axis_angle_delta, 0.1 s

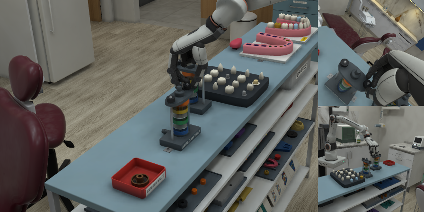R 673 -39 177, 0 1 -100, 97 -24 0, 14, tips 17 52 174, 33 98 179, 8 77 173, -14 58 81, -31 59 73. Base. Camera 558 1311 802, 14 -88 -46, -99 -13 -5

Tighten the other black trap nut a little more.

position: 0.2 0.5 0.0; rotation: -0.01 0.04 -1.00 12.5; gripper: 0.0; thumb: 0.9 2.9 -1.2; index: -0.2 -2.2 -0.6; middle: 0.0 -0.5 -0.2; ring: 0.0 0.1 0.0; little: 0.1 0.0 -0.1
base: 0.0 0.0 0.0
